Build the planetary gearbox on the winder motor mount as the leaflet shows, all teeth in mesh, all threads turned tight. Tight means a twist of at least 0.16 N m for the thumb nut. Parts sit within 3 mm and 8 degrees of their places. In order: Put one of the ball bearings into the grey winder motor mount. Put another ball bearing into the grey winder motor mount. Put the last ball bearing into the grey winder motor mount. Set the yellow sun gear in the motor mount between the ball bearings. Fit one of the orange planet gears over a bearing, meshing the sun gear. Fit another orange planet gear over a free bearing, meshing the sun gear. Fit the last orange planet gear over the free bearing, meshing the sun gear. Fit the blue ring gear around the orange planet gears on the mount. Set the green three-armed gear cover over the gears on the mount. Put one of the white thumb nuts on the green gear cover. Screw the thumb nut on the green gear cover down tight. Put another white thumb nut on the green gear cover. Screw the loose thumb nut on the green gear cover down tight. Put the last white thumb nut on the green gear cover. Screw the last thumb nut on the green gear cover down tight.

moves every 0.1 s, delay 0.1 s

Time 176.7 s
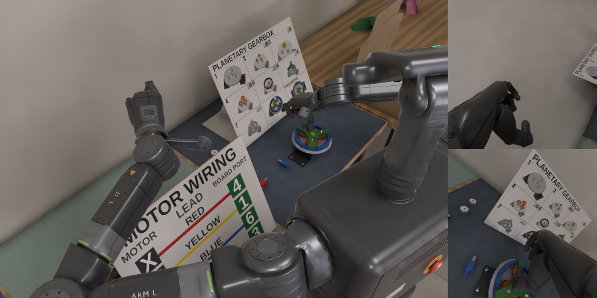C546 R558710482504600509437495577021t517521607i517572608m506544574r490540566l479539560e653656457 L459653432473567569510573433029t516484607i516423607m506457574r490460566l478461559e441655311

R462496495504479497500
R461497495504479497500
R460498496504480498500
R458503495504480498500e466498510
R455508495505480497500e461500509
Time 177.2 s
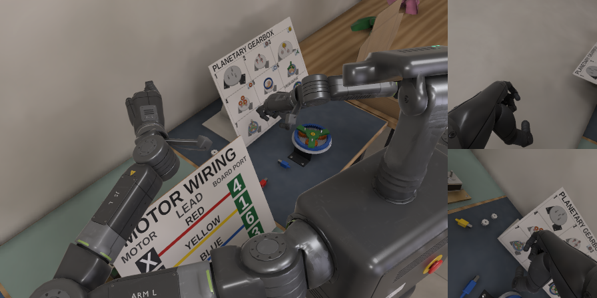C546 R539709481504598517414495551021t517521607i517572608m506544574r490540566l479539560e639657462 L459653432473567569510573433029t516484607i516423607m506457574r490460566l478461559e441655311

R450513495505480497500
R447517494505480497500
R446519494504480498500
R446520494504480498500
R449521495504481498500
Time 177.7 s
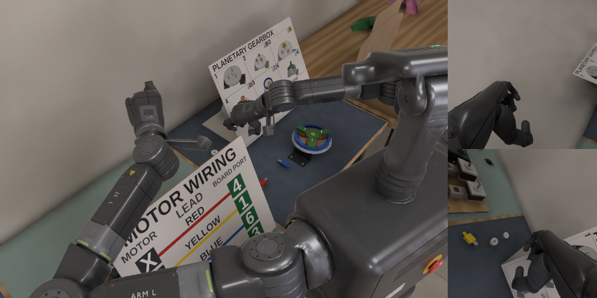C546 R514716478502597526402497519021t517521607i517572608m506544574r490540566l479539560e617659465 L458653432473567569510573433029t516484607i516423607m506457574r490460566l478461559e441655311

R454521495504483498500e453505494
R464520496503487499500
R475518497503491499500
R488515498502495500500
R496511499
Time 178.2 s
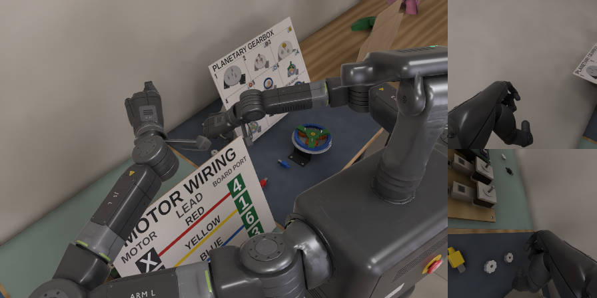C546 R495726477499595531400500497021t517521607i517572608m506544574r490540566l479539560e597662463 L458653432473567569510573433029t516484607i516423607m506457574r490460566l478461559e441655311

hold
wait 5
R502498500
hold
R502498500
hold
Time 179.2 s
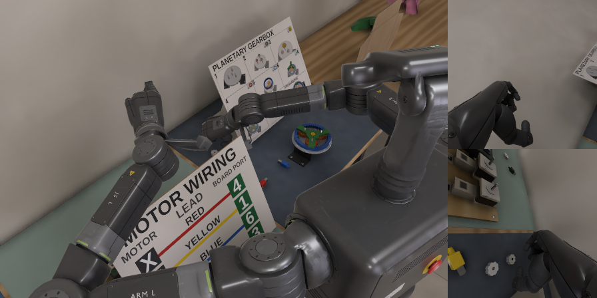C546 R495728477499595531400500496021t517521607i517572608m506544574r490540566l479539560e595664462 L458653432473567569510573433029t516484607i516423607m506457574r490460566l478461559e441655311

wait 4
R501504500
R501509500499500500500
R500517501
R500520501
R500519500
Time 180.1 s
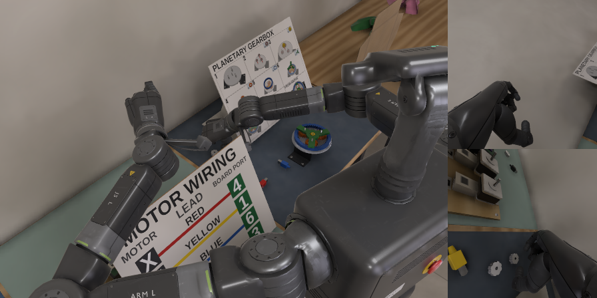C546 R494733477499595530400500496021t517521607i517572608m506544574r490540566l479539560e595665461 L458653432473567569510573433029t515484607i516423607m506457574r490460566l478461559e441655311

R501513500
R501507500
R501503500
hold
hold
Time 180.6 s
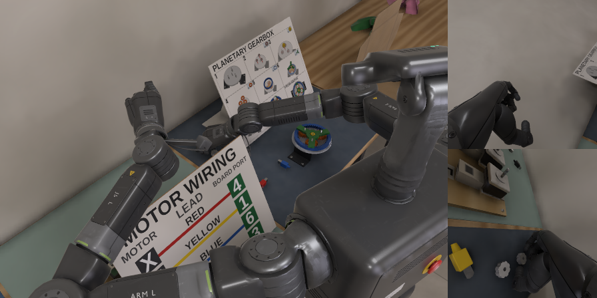C546 R494738477499595530400500496021t517521607i517572608m506544574r490540566l479539560e594669460 L458653432473567569510573433029t515484607i516423607m506457574r490460566l478461559e441655311

hold
Rt500503500i500497500
Rt500505500i500495500
Ri500495500
Ri500495500
Rt501502500i501495500
Ri501495500
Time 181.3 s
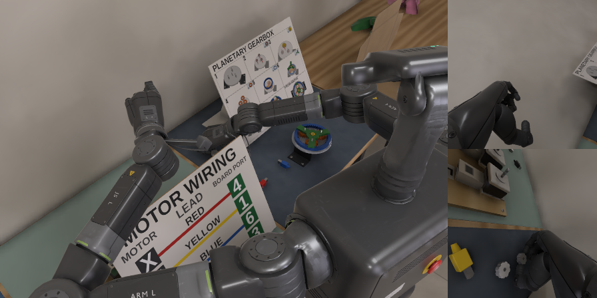C546 R494738477499595530400500496013t517526607i517566608m506544574r490540566l479539560e594669460 L458653432473567569510573433029t516484607i516423607m506457574r490460566l478461559e441655311

Rt501503500i501495500
Rt500502500i501495500
Rt499501499i500498499l500500499
Rt500504498i501496497m500500497r500501498l500500498
Rt500507496i501493495r500500497l501500497
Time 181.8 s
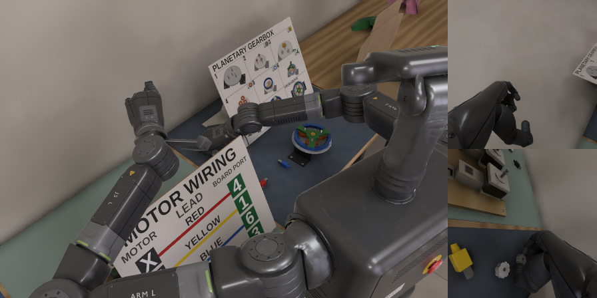C546 R494738477499595530400500496010t517528607i518562608m506544574r490540566l479539560e594669460 L458653432473567569510573433029t516484607i516423607m506457574r490460566l478461559e441655311

Rt500507497i501493496m500500497
Rt500507498i501491496m500500497r500500497l501500497
Ri502490496m500500497r500500497
Rm500500497l500500497
Rt500505498i502491496m500500497r499500497
